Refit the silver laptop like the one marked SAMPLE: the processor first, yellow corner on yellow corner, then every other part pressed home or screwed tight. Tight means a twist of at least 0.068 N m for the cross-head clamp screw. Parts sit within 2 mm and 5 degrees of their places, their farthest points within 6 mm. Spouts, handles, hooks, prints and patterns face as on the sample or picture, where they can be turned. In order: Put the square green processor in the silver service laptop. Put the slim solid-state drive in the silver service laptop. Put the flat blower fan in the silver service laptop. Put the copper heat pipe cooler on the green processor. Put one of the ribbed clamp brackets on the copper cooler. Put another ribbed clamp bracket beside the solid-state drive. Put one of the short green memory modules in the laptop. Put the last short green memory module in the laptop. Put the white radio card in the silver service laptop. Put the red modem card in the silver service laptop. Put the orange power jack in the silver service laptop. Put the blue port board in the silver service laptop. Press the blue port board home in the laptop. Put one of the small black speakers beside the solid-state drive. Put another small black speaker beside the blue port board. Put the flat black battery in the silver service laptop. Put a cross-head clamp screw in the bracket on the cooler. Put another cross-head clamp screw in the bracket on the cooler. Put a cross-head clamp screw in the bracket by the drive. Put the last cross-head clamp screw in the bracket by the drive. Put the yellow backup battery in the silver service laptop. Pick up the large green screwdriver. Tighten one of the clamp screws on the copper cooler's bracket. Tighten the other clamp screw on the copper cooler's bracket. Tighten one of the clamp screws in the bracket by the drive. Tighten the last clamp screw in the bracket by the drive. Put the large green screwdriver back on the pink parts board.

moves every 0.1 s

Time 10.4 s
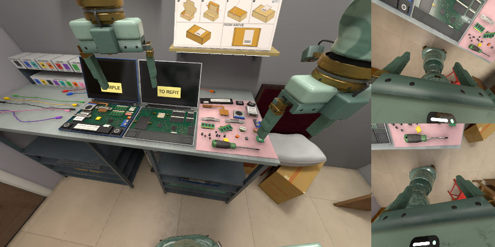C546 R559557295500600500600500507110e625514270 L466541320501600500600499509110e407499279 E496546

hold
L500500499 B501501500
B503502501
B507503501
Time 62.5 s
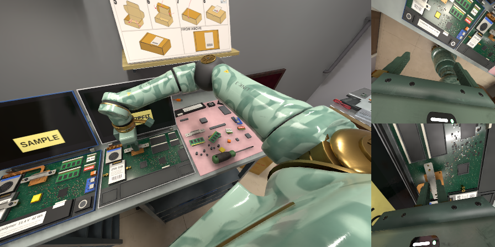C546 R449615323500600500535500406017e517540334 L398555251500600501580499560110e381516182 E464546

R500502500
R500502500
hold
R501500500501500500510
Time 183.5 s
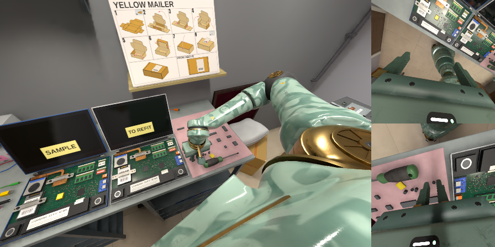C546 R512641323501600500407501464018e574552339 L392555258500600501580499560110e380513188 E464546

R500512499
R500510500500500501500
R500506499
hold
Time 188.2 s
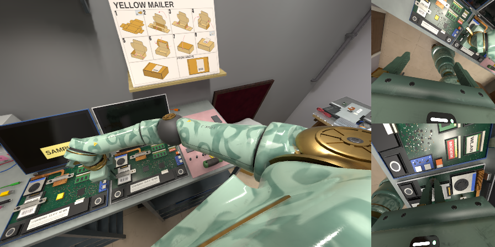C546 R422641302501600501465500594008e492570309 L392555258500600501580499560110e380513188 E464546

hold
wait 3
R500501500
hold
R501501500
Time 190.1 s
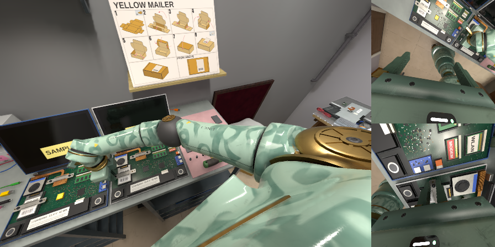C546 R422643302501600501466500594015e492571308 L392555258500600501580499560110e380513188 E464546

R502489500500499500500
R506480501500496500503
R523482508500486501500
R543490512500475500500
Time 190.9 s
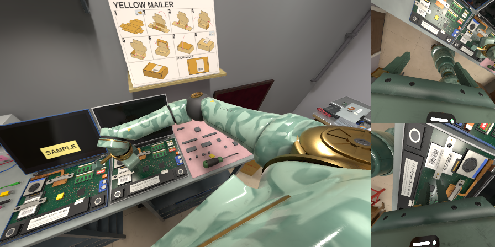C546 R447635309500600501416499554018e514564331 L392555258500600501580499560110e380513188 E464546

R546500513500459499500
R547500513500459499500
R546500513500459499500
R546500512499459499500e537481513
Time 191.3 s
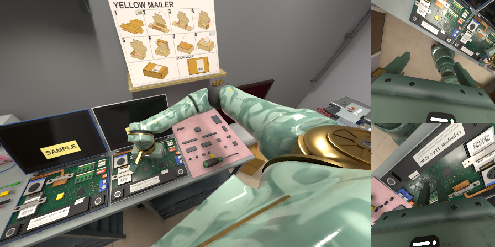C546 R467635315500600501400500494018e531558339 L392555258500600501580499560110e380513188 E464546

R545500512499459499500
R546500513500459500500
R546500513500459500500
R545500512500460499500
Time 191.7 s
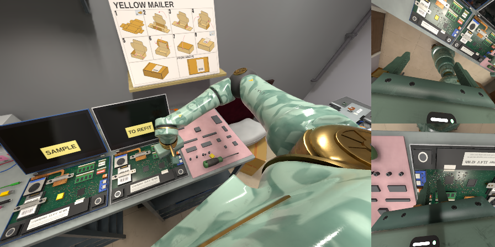C546 R487635321500600500422500437018e549550343 L392555258500600501580499560110e380513188 E464546

R544499512500460499500
R544499512500459499500
R545500513500459499500
R546500513500460500500e546491489
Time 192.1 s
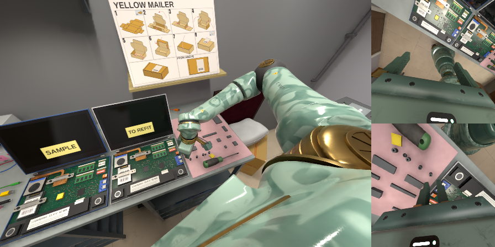C546 R507635327501600500474500404018e567544342 L392556258500600501580499560110e380513188 E464546

R548501513500464500500e551499483
R548503514500469499500e552506478
R537508511500480499500e537507482
R522512506501491499500e519506490
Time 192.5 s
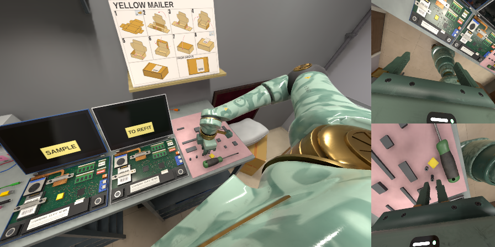C546 R526637332501600500518500402018e587545334 L392555258500600501580499560110e379513188 E464546

R509509503e507505496
R502503501e502502499
R501500500500500500500e498498501
Re498498501
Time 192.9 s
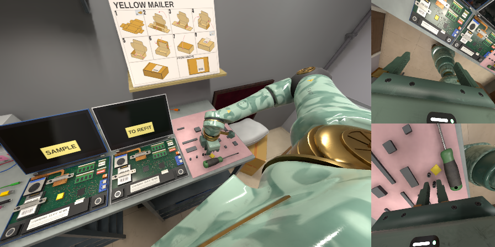C546 R528639333501600501520500402018e589546333 L392555258500600501580499560110e380513188 E464546

hold
hold
hold
R500501499500501500500
R500503499500503500500
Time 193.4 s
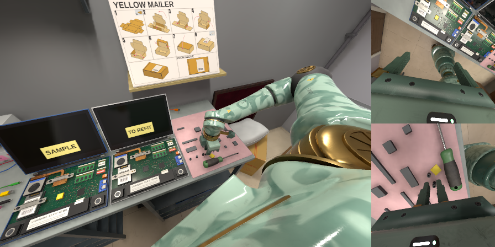C546 R528640333501600501520500402018e589546333 L392555258500600501580499560110e380513188 E464546

R499505499500504500500
R499505499499504500500
R500505499499504501500
R500505499
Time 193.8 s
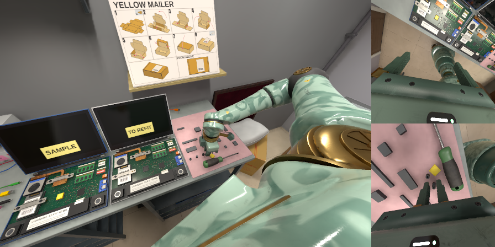C546 R528642332501600500514499401018e588547333 L392555258500600501580499560110e380513188 E464546

R500505499500501500500
R500505500500501500500
R500505500
R500503499
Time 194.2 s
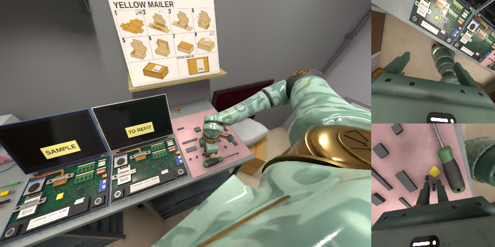C546 R528644332500600499512499401018e588548334 L392555258500600501580499560110e380513188 E464546

hold
hold
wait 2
R501500500500500500482
hold
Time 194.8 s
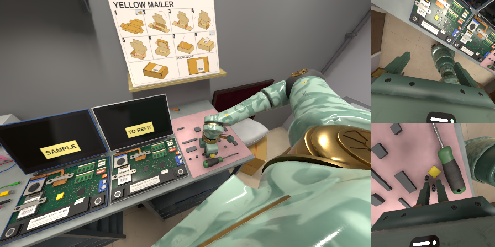C546 R528645332500600500512499401008e587548334 L392555258500600501580499560110e380513188 E464546

hold
hold
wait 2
R500489500
R497479499
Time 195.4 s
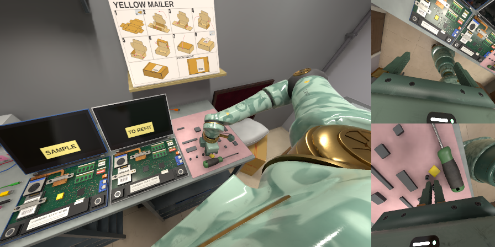C546 R528641332500600500512500401008e588547333 L392555258500600501580499560110e380513188 E464546

R485474496500499500500
R470474492500498499500
R455483488500497499500
R445494485500495500500
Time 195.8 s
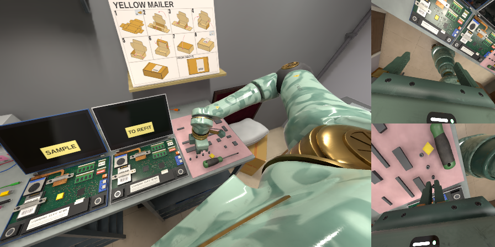C546 R513633328501600500516500401008e579545338 L392555258500600501580500560110e380513188 E464546

R441500484500495500500
R441500484500495501500e436505512
R441500484500495501500e438503507
R441500485500495501500
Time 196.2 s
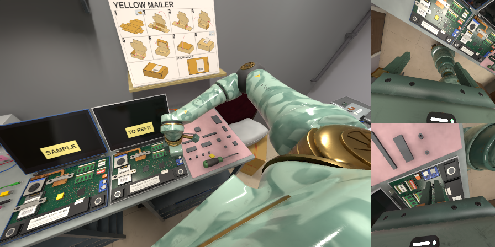C546 R487633321501600500523500403008e551547344 L392555258500600501580500560110e380513188 E464546

R441500485500495501500
R440499485501495501500
R440500484501495501500
R441500485500495501500
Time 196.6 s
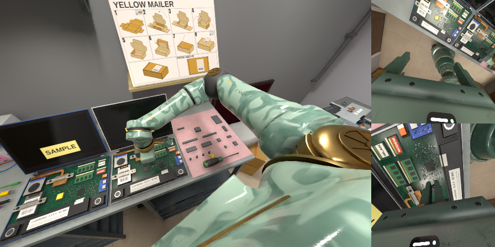C546 R461633314501600500531500405008e525550339 L392555258500600501580500560110e380513188 E464546

R443502486500495501500
R448505487
R464512491501498501500
R481515496
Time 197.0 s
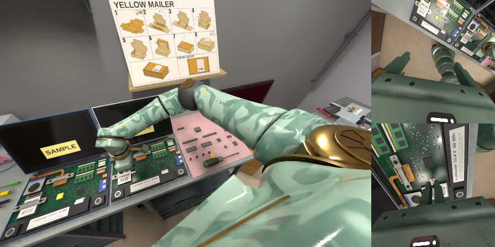C546 R442637309501600501535500406008e506554329 L392555258500600501580499560110e380513188 E464546

R493511500
hold
hold
hold
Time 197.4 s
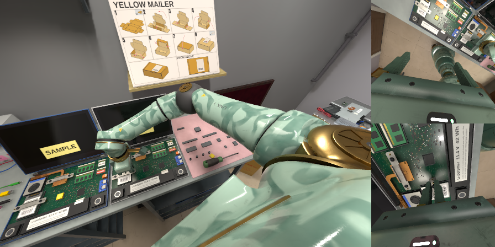C546 R441639309500600501535501406008e505556328 L392555258500600501580499560110e380513188 E464546

R501502500499500500500
R501504501
R501504501
R500504500
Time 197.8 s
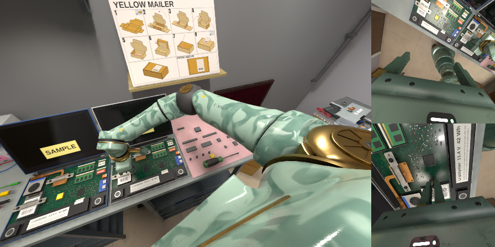C546 R441640309501600500535500406008e505557327 L392555258500600501580499560110e380513188 E464546

hold
hold
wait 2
R501500499
hold
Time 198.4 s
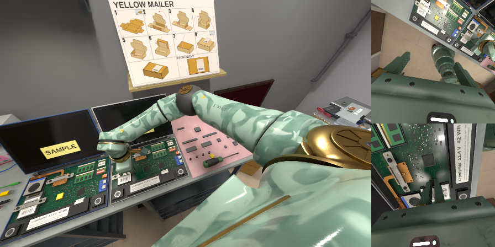C546 R441641309501600500535500406008e505557327 L392555258500600501580499560110e380513188 E464546

R501501500
R500502500
R500502500
hold
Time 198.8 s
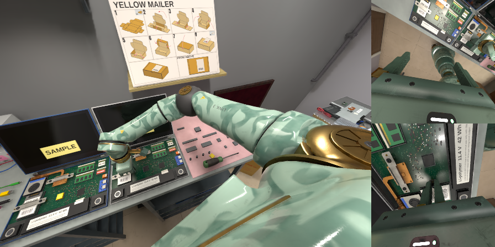C546 R441642309501600500535500406008e505558327 L392555258500600501580499560110e380513188 E464546

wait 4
R500499499
hold
hold
R501500499
R501500499500500500510
R500500499500500500507
R500500500
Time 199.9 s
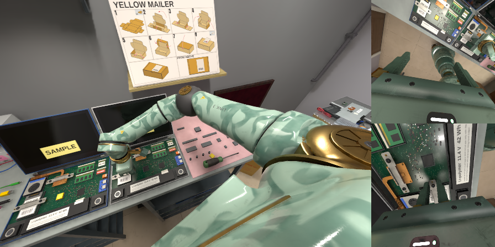C546 R441642309501600500535500406018e505558327 L392555258500600501580499560110e380513188 E464546

hold
hold
hold
R502490500500501500500
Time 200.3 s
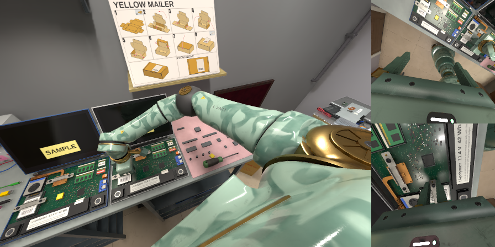C546 R441641309501600500535500406015e505558327 L392555258500600501580499560110e380513188 E464546

R506481501500503500510
R525483505500508500500
R545490510500513500500
R556496513500518500500
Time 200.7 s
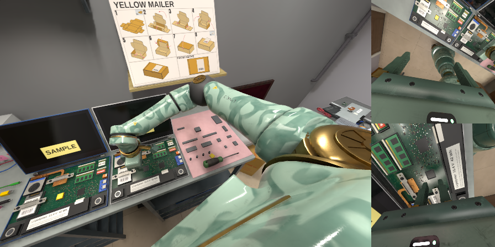C546 R454635312500600501520501402025e514553334 L392555258500600501580499560110e380513188 E464546

R559499514500522500500
R560500514500524499500
R560500514500525499500
R561500514500525499500
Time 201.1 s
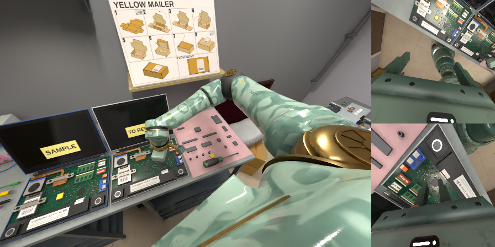C546 R480635318500600501484501401025e539552342 L392555258500600501580499560110e380513188 E464546

R561500514499524499500
R561500514499524499500
R561501513500525499500
R560501513500525499500
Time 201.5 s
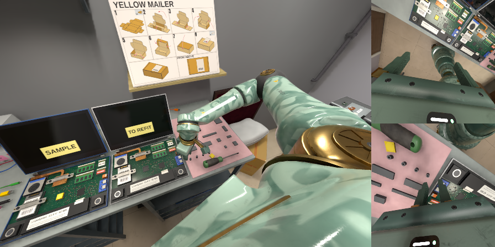C546 R507635325500600500449500414025e567551341 L392555258500600501580499560110e380513188 E464546

R559500514500524500500
R558500514500520500500
R554502512500516499500
R539505508500510499500
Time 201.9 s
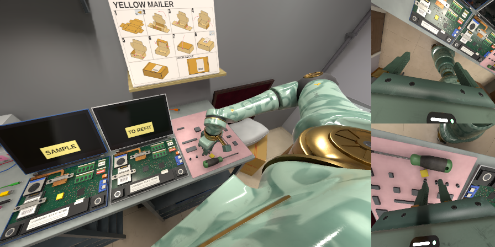C546 R530636331500600500427500431025e593549330 L392555258500600501580499560110e380513188 E464546

R524508505
R511505503
R504501501
hold
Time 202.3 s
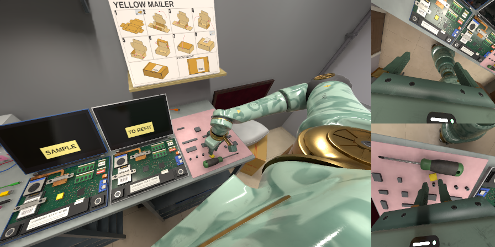C546 R535637332501600500426500432025e598548327 L392555258500600501580499560110e380513188 E464546

hold
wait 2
R499500500
hold
hold
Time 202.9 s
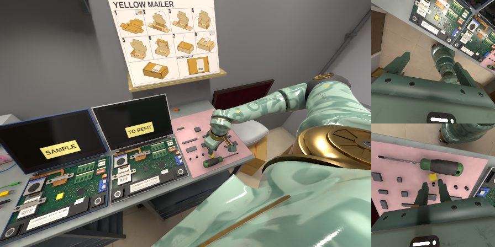C546 R535638332501600500426501432025e598548327 L392555258500600501580499560110e380513188 E464546

R500500500
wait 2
R500501500
R500503499
R501505499500501500500
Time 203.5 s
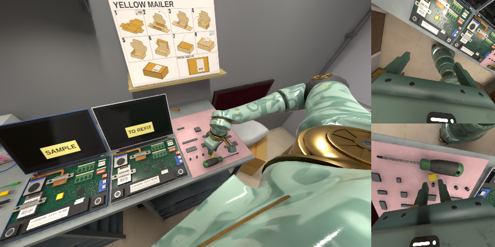C546 R535639331501600500426500432025e597549327 L392555258500600501580499560110e380513188 E464546

R501505499
R501505499
R501505499
R500505499
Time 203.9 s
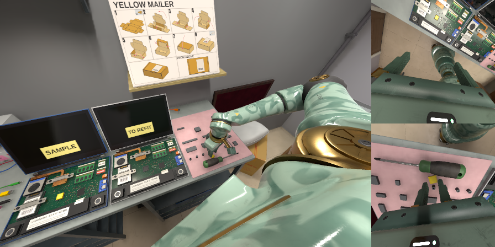C546 R535641331501600500426501433025e597549327 L392555258500600501580499560110e380513188 E464546

R500505499
R500505500
R500505500
R500505500
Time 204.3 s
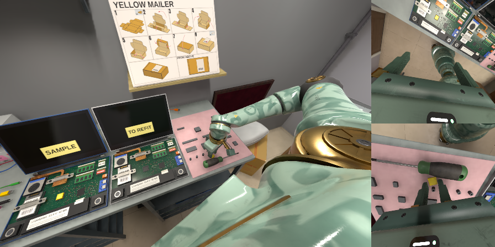C546 R535644331501600500426501433025e596550328 L392555258500600501580499560110e380513188 E464546

R500505500
R500506500
R501505499
R501503499
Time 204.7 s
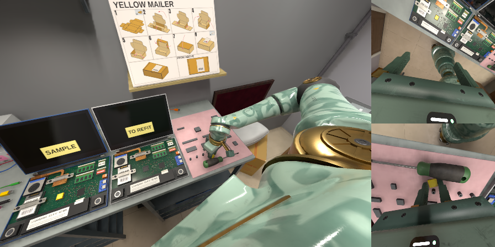C546 R535646331501600500426501433025e595551328 L392555258500600501580499560110e380513188 E464546

R500501500
hold
hold
R500499500501500500485
hold
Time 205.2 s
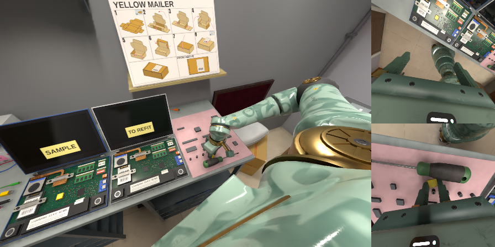C546 R535646331501600500426501433020e595551329 L392555258500600501580499560110e380513188 E464546

R500500499500500500500
hold
R500499500
R500492500
R500482500
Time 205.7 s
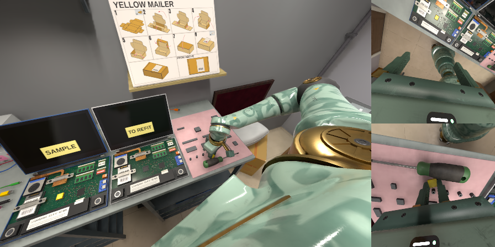C546 R535645331501600500426501433020e596551328 L392555258500600501580499560110e380513188 E464546

R491475504500501500500e500489502
R480473510500502500500
R463481509500504500500
R449493503500506500500
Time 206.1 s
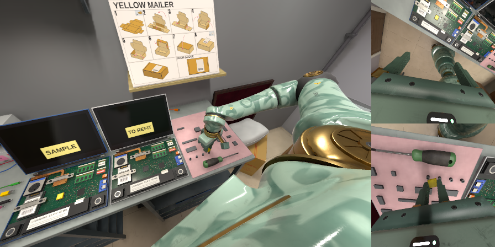C546 R526635334500600500424501436020e590548332 L392555258500600501580500560110e380513188 E464546

R443499494500507500500
R442500486500508500500
R443500482500509500500
R444500481500508501500
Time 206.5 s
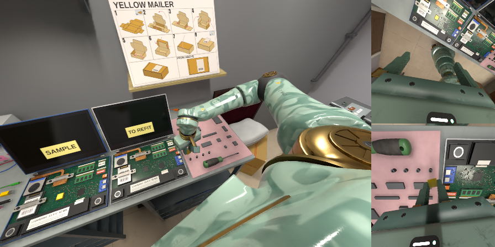C546 R500635329502600500416501445020e566554341 L392555258500600501580500560110e380513188 E464546

R443500481500508501500
R443499482500508500500
R443499482500508500500e442507496
R443500481500508501500e442507491
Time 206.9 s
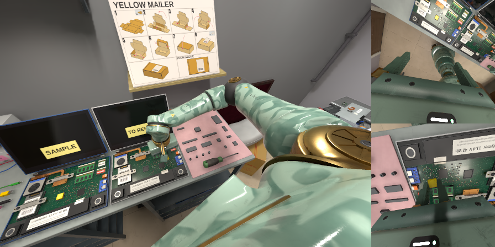C546 R475635321502600500410502456020e540558341 L392555258500600501580500560110e380513188 E464546

R447504482501508501500
R451509484501506501500
R466515490500504501500
R484519496
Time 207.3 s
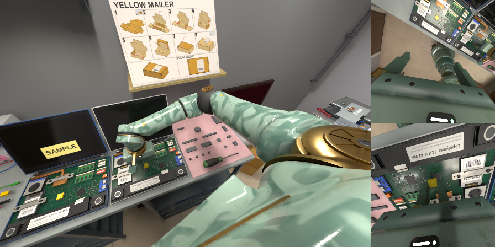C546 R455639314502600500406502465020e520563334 L392555258500600501580499560110e380513188 E464546

R496514499
hold
hold
hold
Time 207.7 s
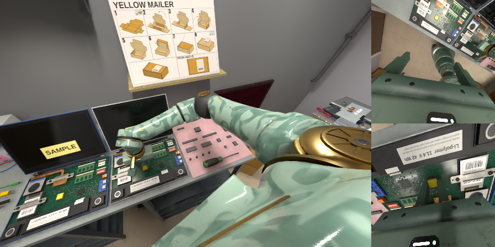C546 R453643313501600500406501465020e519565333 L392555258500600501580499560110e380513188 E464546

hold
hold
hold
R501499501
hold
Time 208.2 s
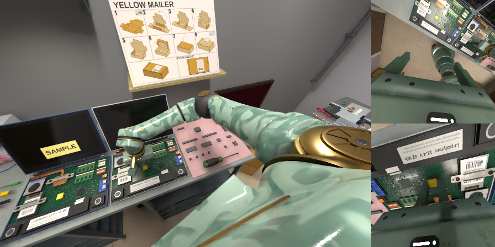C546 R454643314501600500406501465020e519565333 L392555258500600501580499560110e380513188 E464546

hold
R500502500
R500504499500500501500
R500505499
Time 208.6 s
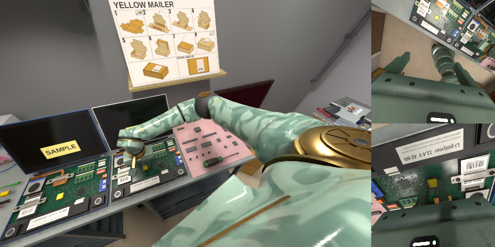C546 R454644314500600500406500465020e519566333 L392555258500600501580499560110e380513188 E464546

R501505500
R501504500
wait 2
R500499500
R500499499500500500510
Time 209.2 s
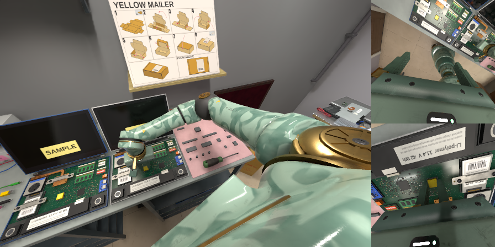C546 R454645314500600500406500465020e519567333 L392555258500600501580499560110e380513188 E464546

R500499499500500500505
R500500500
R500500500
hold
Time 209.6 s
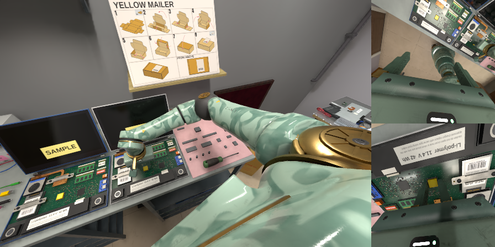C546 R454645314500600500406500465025e519567333 L392555258500600501580499560110e380513188 E464546

R500496500
R500493500
R501494500
hold
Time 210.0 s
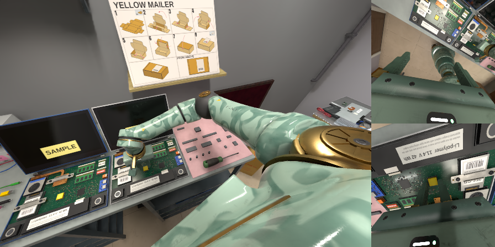C546 R454643314500600500406500465025e520566333 L392555258500600501580499560110e380513188 E464546

hold
R500500499500500500487
hold
hold
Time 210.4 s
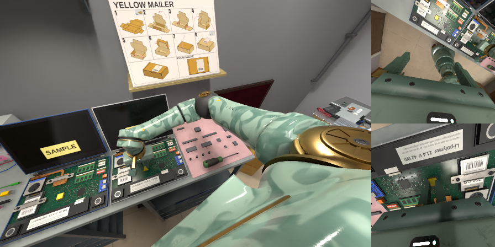C546 R454643314500600500406500465012e519566333 L392555258500600501580499560110e380513188 E464546

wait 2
R501501499
R501502498
R501503498
R501503499
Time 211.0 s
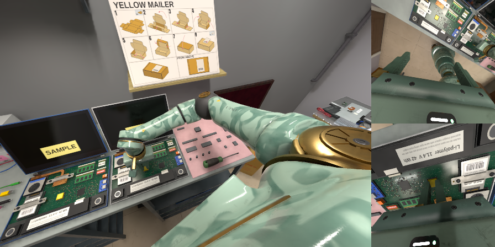C546 R454644313500600500406500465012e519566333 L392555258500600501580499560110e380513188 E464546

R500505500
R500506500
R500509500
R500512500
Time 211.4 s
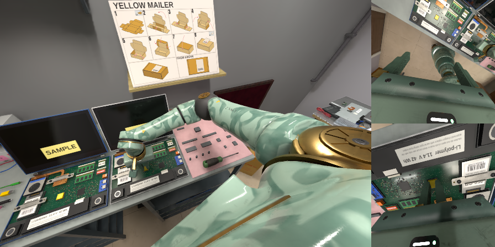C546 R453645313500600500406500465012e519567333 L392555259500600501580499560110e379513188 E464546

hold
hold
R500503500
R503492500500501500524
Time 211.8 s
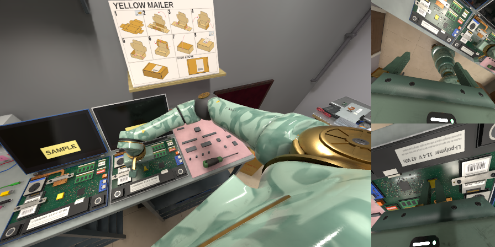C546 R454645313500600500406501465012e519567333 L392555258500600501580499560110e380513188 E464546

R514478502500507500500
R528470503500514500500
R544479504499522500500
R555492506499529500500
